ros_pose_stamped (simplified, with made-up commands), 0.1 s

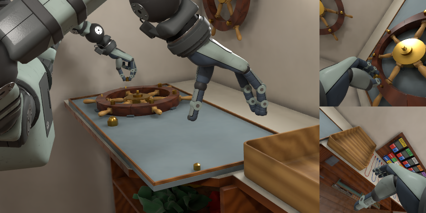R 441 -409 241, 0 1 -100, 100 7 0, 81, tips 13 -10 103, 18 89 104, 3 90 105, -11 90 102. L 352 620 91, 3 0 -100, -100 -6 -3, 8, tips 13 -29 104, 20 -48 106, 5 -51 105, -8 -36 47. Base. Camera 267 -1052 438, 11 96 -27, 99 -14 -7
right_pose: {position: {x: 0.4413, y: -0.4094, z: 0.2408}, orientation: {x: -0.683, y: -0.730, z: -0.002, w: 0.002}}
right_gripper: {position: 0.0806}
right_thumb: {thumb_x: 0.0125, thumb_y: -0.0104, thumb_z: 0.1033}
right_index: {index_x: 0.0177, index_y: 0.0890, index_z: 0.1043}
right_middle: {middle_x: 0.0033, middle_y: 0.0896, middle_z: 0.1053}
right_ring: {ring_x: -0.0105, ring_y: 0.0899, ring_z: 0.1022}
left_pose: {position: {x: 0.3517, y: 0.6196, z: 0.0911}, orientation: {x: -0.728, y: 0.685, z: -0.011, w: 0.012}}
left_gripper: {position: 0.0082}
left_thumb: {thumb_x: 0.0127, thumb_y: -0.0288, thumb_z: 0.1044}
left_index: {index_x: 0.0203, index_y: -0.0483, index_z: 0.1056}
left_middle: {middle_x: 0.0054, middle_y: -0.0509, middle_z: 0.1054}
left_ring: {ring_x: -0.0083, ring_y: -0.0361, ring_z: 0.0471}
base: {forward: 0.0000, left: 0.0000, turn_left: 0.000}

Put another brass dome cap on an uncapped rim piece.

right_pose: {position: {x: 0.4409, y: -0.4090, z: 0.2412}, orientation: {x: -0.683, y: -0.730, z: -0.003, w: 0.002}}
left_pose: {position: {x: 0.3439, y: 0.6389, z: 0.0789}, orientation: {x: -0.734, y: 0.679, z: -0.012, w: 0.011}}
left_gripper: {position: 0.0000}
left_thumb: {thumb_x: 0.0147, thumb_y: -0.0388, thumb_z: 0.1014}
left_index: {index_x: 0.0191, index_y: -0.0428, index_z: 0.1038}
left_middle: {middle_x: 0.0051, middle_y: -0.0453, middle_z: 0.1032}
left_ring: {ring_x: -0.0082, ring_y: -0.0357, ring_z: 0.0474}
base: {forward: 0.0001, left: -0.0002, turn_left: 0.000}
